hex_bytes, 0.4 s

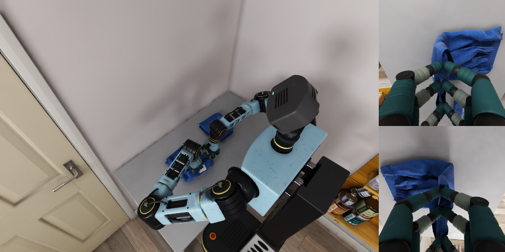R 93 988 629, -15 99 -4, 70 8 -71, 0, tips 18 -10 129, 19 6 128, -19 5 128, -19 -5 128. L 8 978 546, 4 99 15, -65 -8 76, 0, tips 19 10 129, 19 -5 128, -19 -7 129, -19 8 129. Base. Camera 1146, -1 76 65, 100 2 0

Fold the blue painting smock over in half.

7F774B7E37FE7FE82AFFF8008008008008008008008008008008008007FA8BE7D57E1803777FFF800800800800800800800800800800800800800800800
